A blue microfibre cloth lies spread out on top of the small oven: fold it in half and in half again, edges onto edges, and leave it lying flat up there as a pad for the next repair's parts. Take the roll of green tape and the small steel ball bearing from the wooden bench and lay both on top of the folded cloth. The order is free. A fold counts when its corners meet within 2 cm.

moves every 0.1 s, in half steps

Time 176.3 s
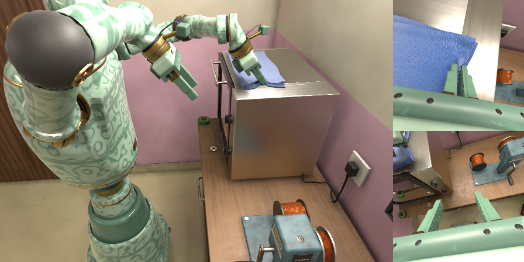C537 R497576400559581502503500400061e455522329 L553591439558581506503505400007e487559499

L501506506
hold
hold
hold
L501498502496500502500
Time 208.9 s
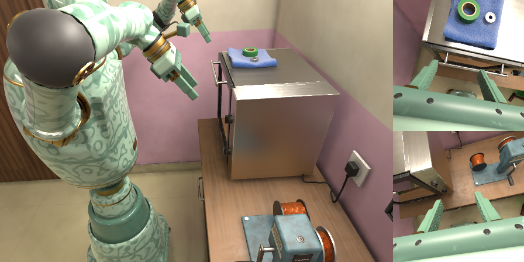C537 R497576400559581502503500400061e455522329 L510571499552586501503500400076e457563553

done
